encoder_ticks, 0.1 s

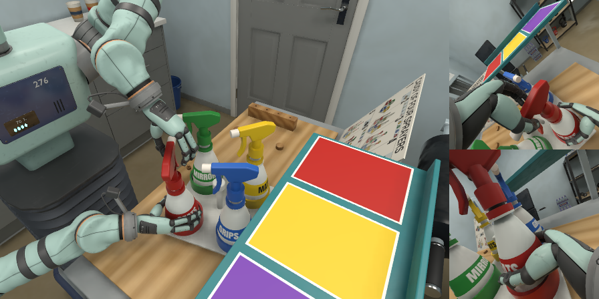R joints 34 25 -48 105 20 -27 111, 472 81 73, 1 97 -24, 100 -1 0, 72, tips 22 0 104, 20 84 104, 5 83 105. L joints 142 50 -118 119 103 -71 126, 474 81 243, 0 -1 -100, -98 -19 0, 37, tips 13 -14 105, 20 -64 105, 5 -64 105. Torso joints 229. Base. Camera 792 -189 607, -44 61 -66, 82 57 -2
2431,2335,1507,3239,2279,1744,3306,72,22,0,104,20,84,104,5,83,105,3664,2620,704,3405,3225,1246,3484,37,13,-14,105,20,-64,105,5,-64,105,229,0,0,2048

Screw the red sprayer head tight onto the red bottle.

2432,2339,1507,3241,2282,1745,3305,81,17,-10,104,20,88,105,5,90,105,3641,2653,723,3418,3186,1274,3411,27,13,-27,103,19,-59,105,5,-60,104,229,0,0,2048
